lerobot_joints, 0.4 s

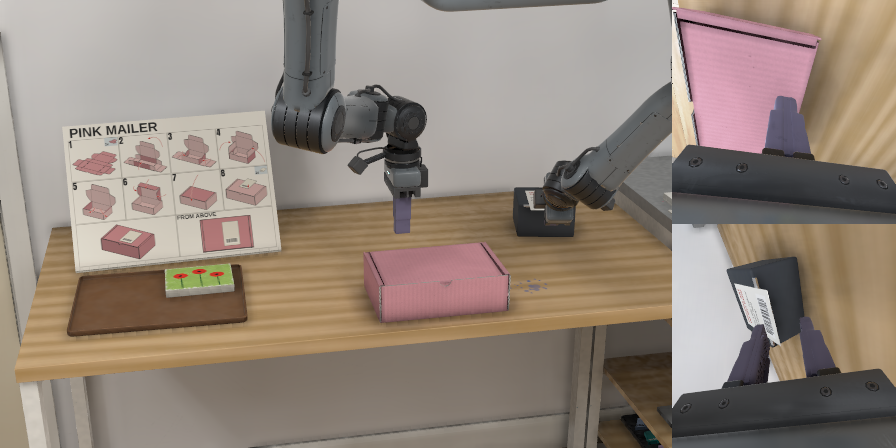R joints 10 26 -66 61 39 -26 -29, 487 -287 829, 79 -20 -57, -55 14 -82, 35. L joints 7 5 -32 78 -40 -78 -20, 373 53 872, 0 0 -100, 100 -2 0, 0. Torso joints 662. Base. Camera -1344 467 1585, 92 -15 -37, -18 -98 -2
{"right_j1.pos": 10.5, "right_j2.pos": 26.4, "right_j3.pos": -65.6, "right_j4.pos": 60.6, "right_j5.pos": 38.5, "right_j6.pos": -25.7, "right_j7.pos": -29.1, "right_grip.pos": 37, "left_j1.pos": 6.8, "left_j2.pos": 4.9, "left_j3.pos": -31.8, "left_j4.pos": 77.8, "left_j5.pos": -40.4, "left_j6.pos": -78.1, "left_j7.pos": -20.3, "left_grip.pos": 0, "t1.pos": 662.0, "forward.pos": 0.0, "left.pos": 0.0, "turn_left.pos": 0.0}

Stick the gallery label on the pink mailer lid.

{"right_j1.pos": 10.7, "right_j2.pos": 26.2, "right_j3.pos": -65.6, "right_j4.pos": 60.0, "right_j5.pos": 38.3, "right_j6.pos": -25.5, "right_j7.pos": -28.7, "right_grip.pos": 37, "left_j1.pos": 6.7, "left_j2.pos": 4.9, "left_j3.pos": -31.6, "left_j4.pos": 77.9, "left_j5.pos": -40.6, "left_j6.pos": -78.2, "left_j7.pos": -20.3, "left_grip.pos": 0, "t1.pos": 661.5, "forward.pos": 0.0, "left.pos": 0.0, "turn_left.pos": 0.0}
